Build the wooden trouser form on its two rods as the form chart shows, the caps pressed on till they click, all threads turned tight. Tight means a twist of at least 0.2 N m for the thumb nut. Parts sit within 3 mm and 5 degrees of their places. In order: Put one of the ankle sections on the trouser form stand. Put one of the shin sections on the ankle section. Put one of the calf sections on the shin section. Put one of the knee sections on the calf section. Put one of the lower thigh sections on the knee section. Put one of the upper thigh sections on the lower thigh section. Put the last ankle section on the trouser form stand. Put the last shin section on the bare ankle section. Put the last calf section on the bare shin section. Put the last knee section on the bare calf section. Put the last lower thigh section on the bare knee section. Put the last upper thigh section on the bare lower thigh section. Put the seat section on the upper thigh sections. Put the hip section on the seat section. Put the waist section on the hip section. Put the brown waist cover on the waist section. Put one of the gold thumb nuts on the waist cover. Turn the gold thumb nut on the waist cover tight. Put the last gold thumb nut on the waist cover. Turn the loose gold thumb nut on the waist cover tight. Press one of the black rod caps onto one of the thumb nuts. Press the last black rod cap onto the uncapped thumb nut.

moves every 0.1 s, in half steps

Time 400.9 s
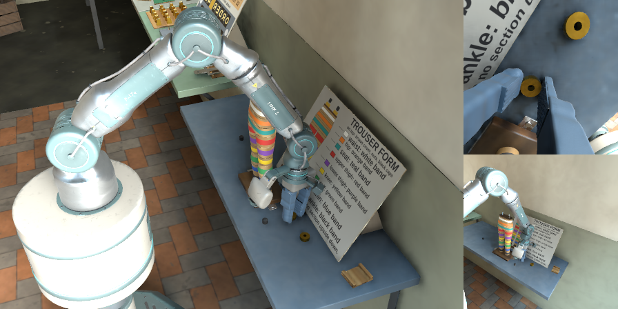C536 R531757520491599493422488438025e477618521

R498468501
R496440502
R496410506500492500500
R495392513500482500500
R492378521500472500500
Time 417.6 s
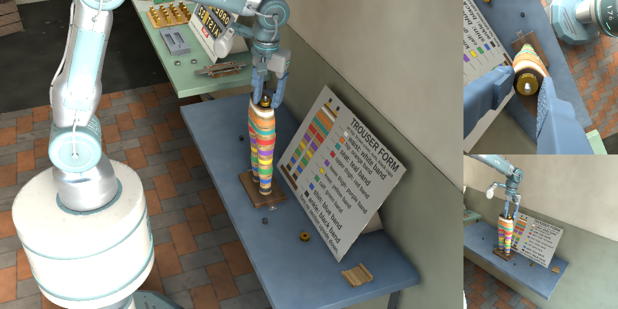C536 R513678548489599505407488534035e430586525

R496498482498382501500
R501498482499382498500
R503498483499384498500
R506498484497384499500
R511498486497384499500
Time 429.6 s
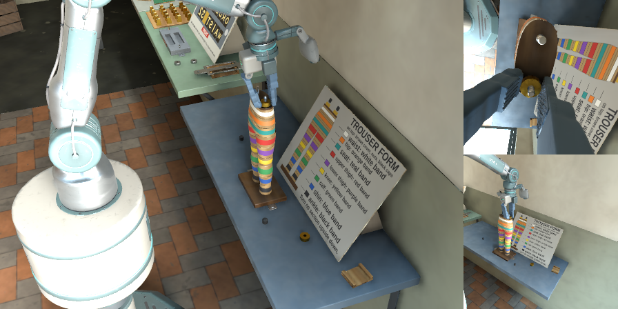C536 R520678547512599503598488515025e424584525

R499496487500602500500
R496496486500602500500
R494496487500602500500
R492496488500598500500
R493496490498580501500
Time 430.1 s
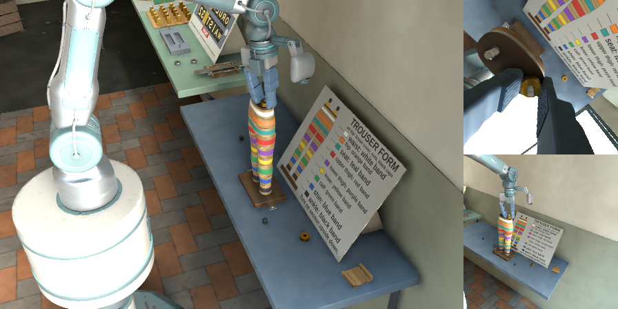C536 R520679544509599493571488430025e426585526

R496496491498558501510
R499496492500532500500
R499496494
hold
R497498499498496501500
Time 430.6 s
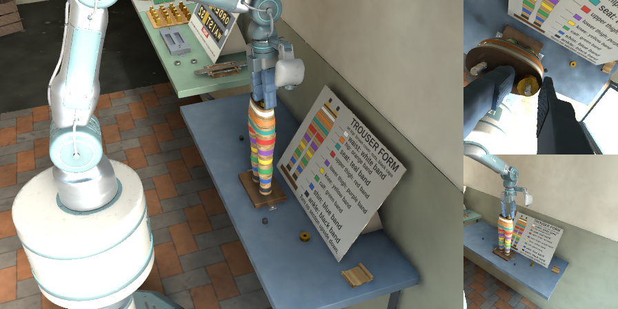C536 R519678543507599491549489414035e427585526

R501496502498478501500
R503496503500456500500
R507498506500428500500
R509498509500408500500
R506498515499400498500
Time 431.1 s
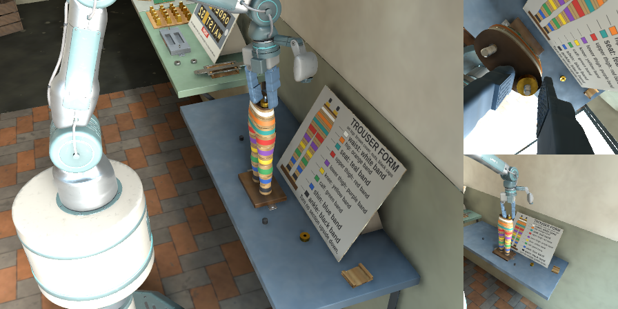C536 R521678544510599494584488447035e426585526

R503496516501398497500
R500496515502398499500
R498498514500398500500
R496498515500398500500
R491498515502398499500
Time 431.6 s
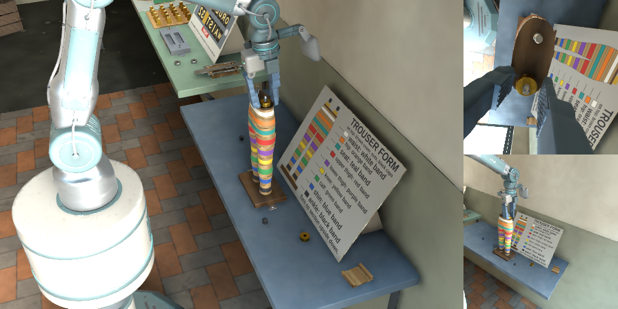C536 R522678548511599504592488536035e425584525

R488498512502398499500
R485498511500398500500
R484496509500396500500
R484498507500394500500
R482498504500394500500
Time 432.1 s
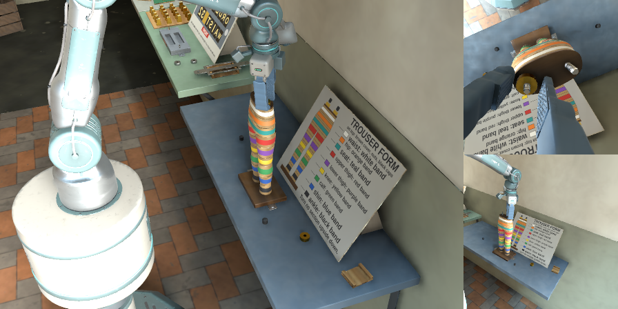C536 R519678551505599512534487593035e427585525

R480498500500392500500
R481498496501394502500
R483498492501398502500
R488498492500418500500
R492498492500442500500
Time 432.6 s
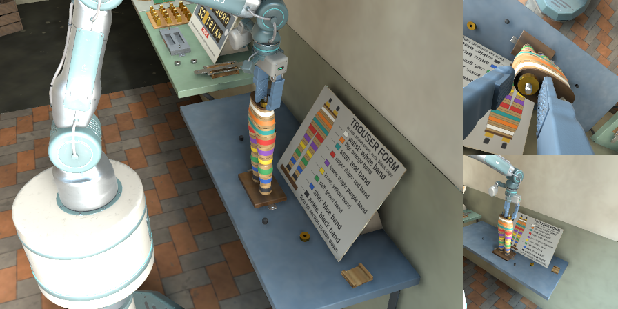C536 R515678550493599511439487578035e429586525

R494498496500470500500
R497498499498490501500
hold
hold
R497498499500500500480
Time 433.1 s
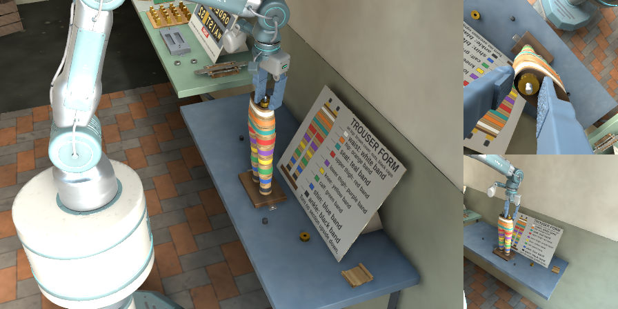C536 R514678550492599509429488569035e430586525

hold
hold
hold
R495498504500504500500
R498498505500522500500
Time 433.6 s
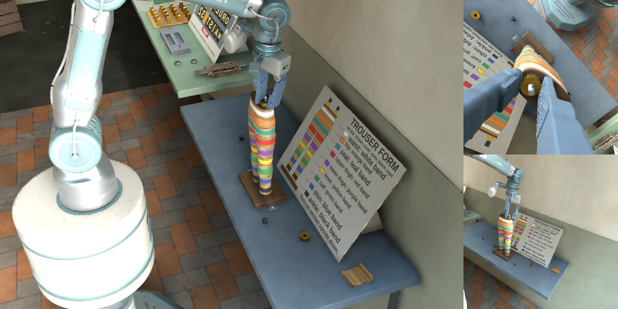C536 R515678549491599509429487570025e430586525

R501498506500546500500
R505498507500574500500
R509498505500594500500
R511498504500606500500
R512498501499610498500
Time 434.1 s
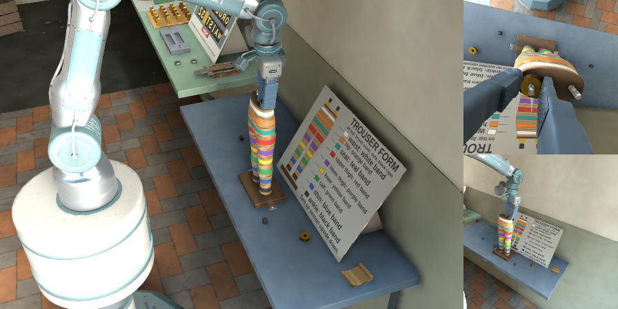C536 R517678550498599513490487599025e428585524

R511498500499608498500
R510498498499606498500
R509498496500604500500
R508498494500604500500
R506498493500602500500
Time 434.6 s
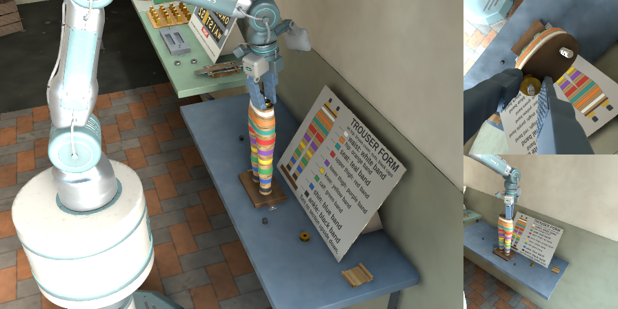C536 R520678549508599509569487571025e425584524

R503498492500600500500
R500498491500600500500
R498498490500602500500
R497498488499604498500
R494500487500604500500
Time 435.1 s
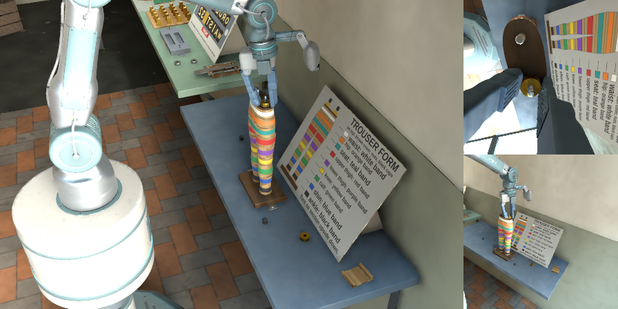C536 R520678546512599499597488479025e424584525

R492500488498604501500
R491500491498600501500
R490500493500584500500
R492500492500560500500
R494500496500534500500
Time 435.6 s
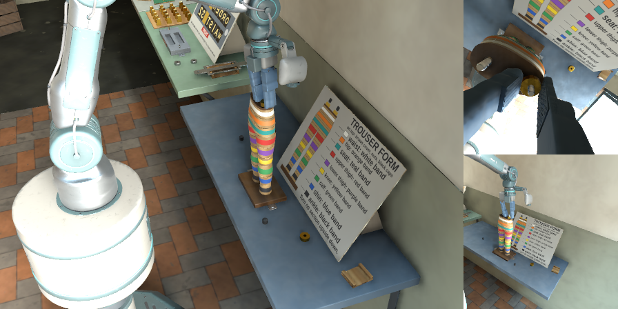C536 R519678544508599491558488419025e426585526

hold
hold
hold
R499500498501502502510
R499500498501502502509
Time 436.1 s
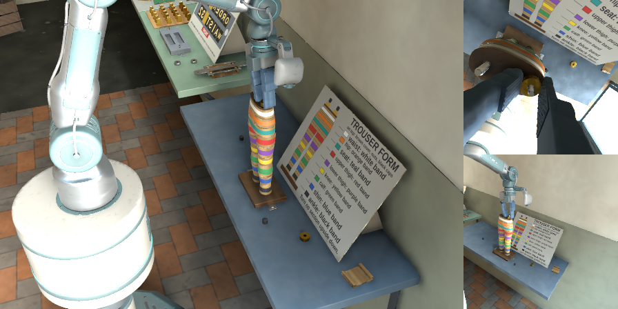C536 R519678544506599490549488414031e427585526

hold
hold
R497484499
R497458499
R494444487500488500500
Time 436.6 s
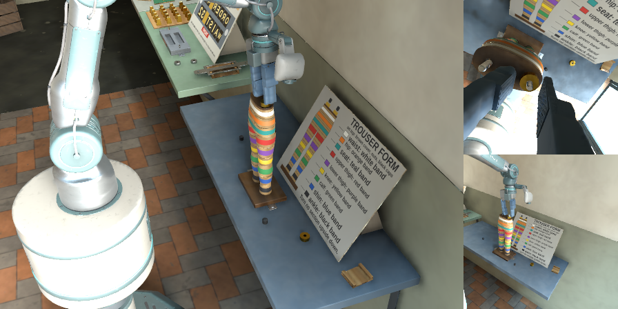C536 R519673543506599490550488414034e426585526

R488448468500468500500
R488482448500446500500
R492530438499426498500
R500570436499416498500
R512588444500412500500
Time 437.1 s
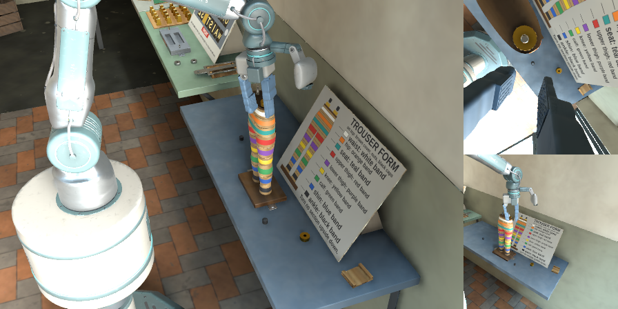C536 R518679529511599496589488457034e421583522

R525596454500412500500
R536604462499412498500
R539608465499412498500
R542608466499414498500
R542604466499414498500
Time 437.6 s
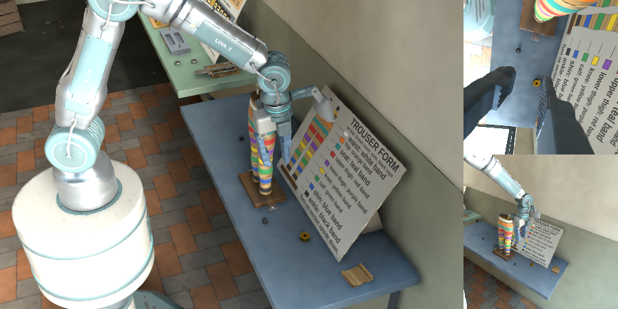C536 R528707519511599505593488534034e439589518

R541600464499414498500
R541596460501412497500
R540596458501412497500
R540596456499412498500
R536598458499416498500
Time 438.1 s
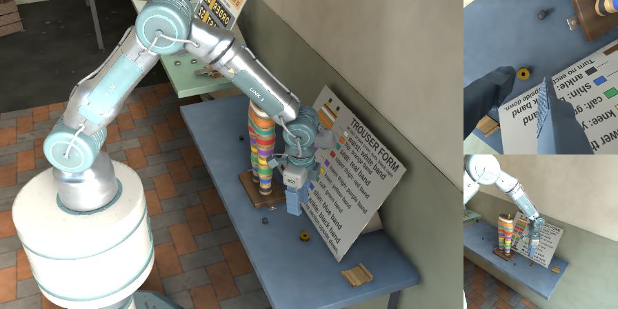C536 R539733508505599511540488591034e462604510

R526592469499438498500
R512578488499468498500
R503550501
hold
R496500502
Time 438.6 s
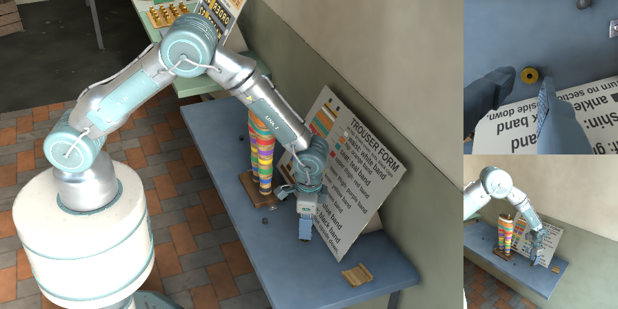C536 R542748505503599512520488597034e474615507

hold
R498498501
R499508503
R499526503
R497538503
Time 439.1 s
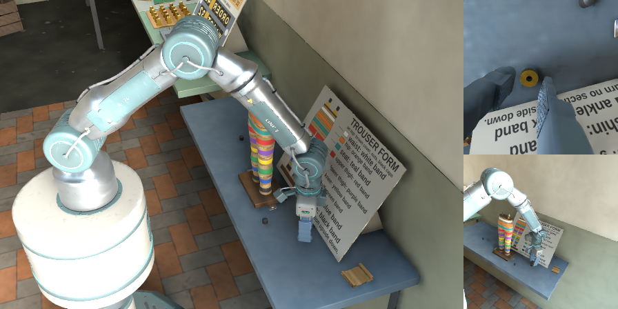C536 R542752505503599512520488597034e475617507

R496538502
R496524502
R496510502
hold
hold
R498498501502500499481
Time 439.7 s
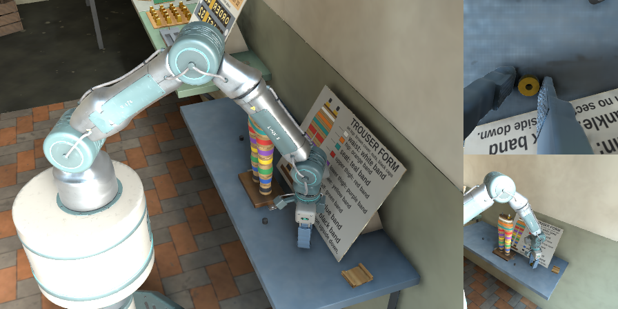C536 R542757505503599512520488597034e477620506

hold
hold
R498498501500500500500
hold
hold
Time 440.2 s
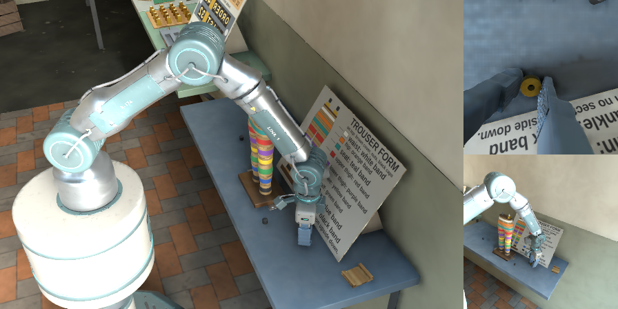C536 R542757505503599512520487597025e477620506

R498484501
R498458501
R497426503500494500500
R492404508500486500500
R489388514500468500500
